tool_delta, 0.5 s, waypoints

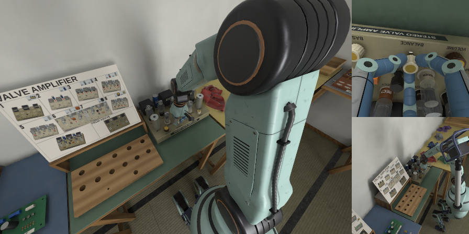R 12 540 420, -4 100 5, -98 -3 -17, 15, tips 0 -14 145, 11 10 145, -17 8 147. Base. Camera 629, 0 77 64, 100 0 0

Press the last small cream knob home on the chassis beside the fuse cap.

R501500514500500500510t500526483i468480473m539480465 B500500500
